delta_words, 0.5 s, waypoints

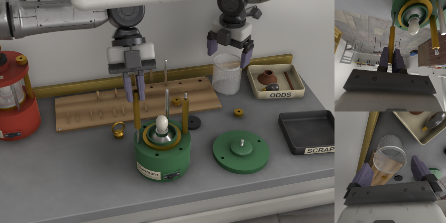R 168 683 1034, 0 100 0, 80 0 -60, 94. L -69 576 724, 11 85 -52, 98 0 20, 13. Base. Camera 786, 0 65 76, 100 0 0

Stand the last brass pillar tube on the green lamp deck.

R away 1 L down 6 away 1 tipaway 0 close 4 B500500500
